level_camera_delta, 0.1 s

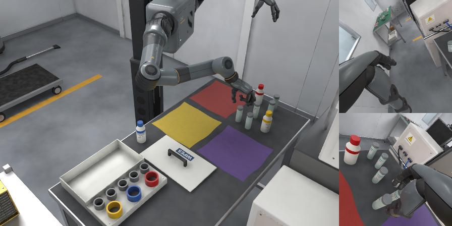R 345 917 1226, 1 100 -1, 97 -1 -26, 49, tips 17 14 123, 27 79 125, 6 80 124, -13 40 67. L 514 680 1673, -1 100 0, -91 -1 41, 96, tips 17 13 122, 29 -106 123, 6 -107 125, -18 -107 121. Base. Camera 1039, 0 63 78, 100 0 0

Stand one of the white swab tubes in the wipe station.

R499511500500499500500t500500500i500500500m500501500r500501500 L500500500
